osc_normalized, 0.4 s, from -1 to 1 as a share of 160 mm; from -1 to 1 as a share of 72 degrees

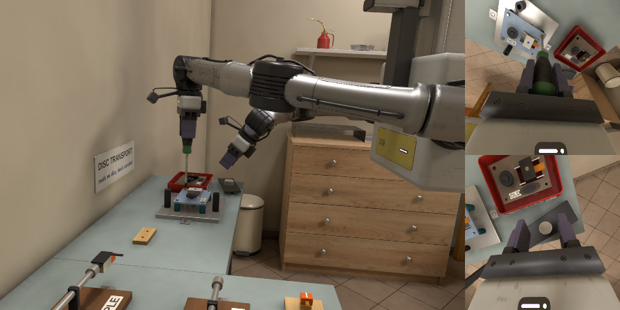R 492 -309 93, 55 -13 -82, -23 -97 0, 50. L 606 -140 207, 1 0 -100, 29 -96 0, 29. Base. Camera 461 836 350, 1 -98 -20, -100 -3 5

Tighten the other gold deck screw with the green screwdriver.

[0.000, 0.000, 0.000, 0.000, 0.000, 0.000, -0.07, 0.004, 0.001, 0.001, 0.002, 0.002, 0.710, 0.99, 0.000, 0.000, 0.000]
